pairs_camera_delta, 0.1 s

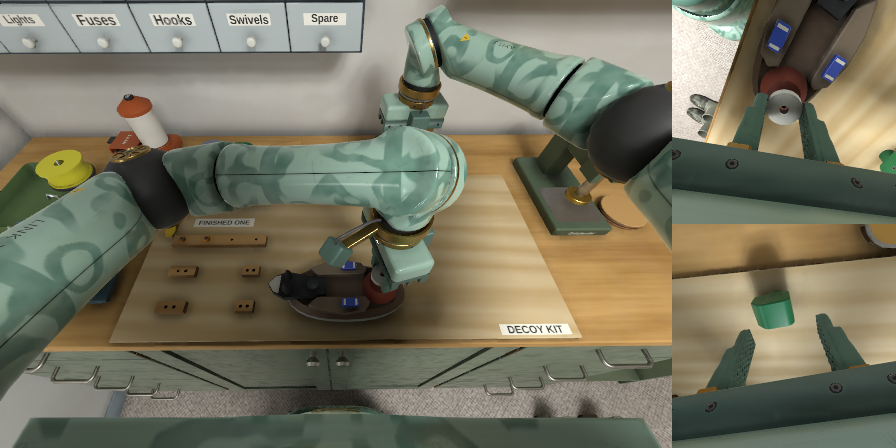R 135 -148 596, -4 59 81, 99 -9 12, 63. L 73 74 434, 0 58 81, -27 -78 56, 33. Base. Head 0 54. Camera 512, 0 -59 -81

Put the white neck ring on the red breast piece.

R: position x=+0 y=+0 z=+0 | L: position x=+0 y=+9 z=+14 grip=-12 | base forward=+0 left=+0 turn_left=+0.0 | head pan=+0.1 tilt=+0.0
